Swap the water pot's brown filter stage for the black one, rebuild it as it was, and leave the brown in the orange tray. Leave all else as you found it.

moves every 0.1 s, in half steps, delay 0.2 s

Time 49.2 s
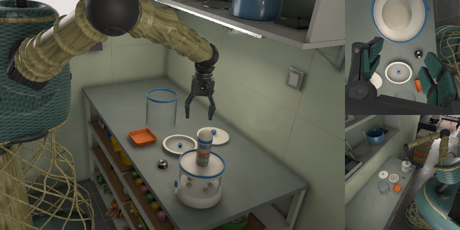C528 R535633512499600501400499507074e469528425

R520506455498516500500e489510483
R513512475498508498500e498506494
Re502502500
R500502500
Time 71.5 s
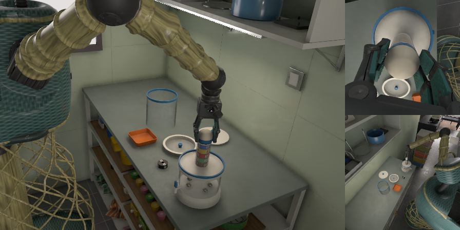C528 R540648498500600500400500497054e469523429

R496496500500392502500e498544460
R496496500500390502500e500544464
R496496500498390502500e500542468
R494496500498392502500
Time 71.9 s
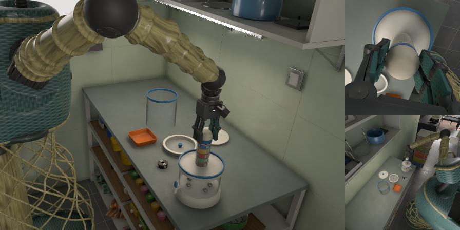C528 R540648498500600500416501446054e469529423

R494496500498392502500e501534478
R494496500498392502500
R496496500498394502500e501530482
R496498500496394502500
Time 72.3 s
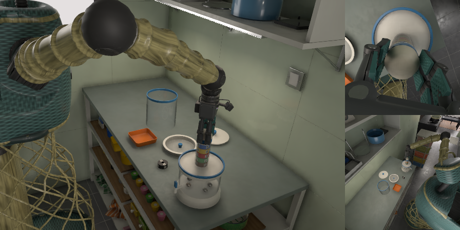C528 R540648498501600501480501402054e468537417

R496498498496394502500e503530486
R494498498496394502500e501542478
R494498498496394500500
R496498498498394500500e501524490
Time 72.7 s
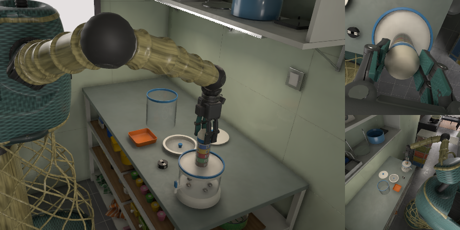C528 R540648498500600501554501416054e468544413

R496498502498394500500
R496496502498392500500e502518492
R496496502498394498500
R496496502498394498500e500516492
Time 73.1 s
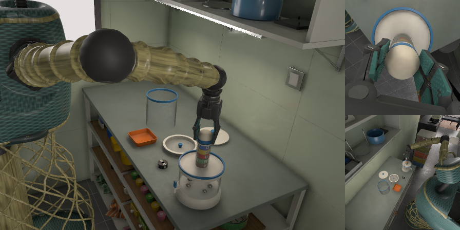C528 R540648498499600501598501478054e469550410

R496496502498394498500
R498496502500394498500e498516492
R498496502500394498500
R498496504500394498500e500514494
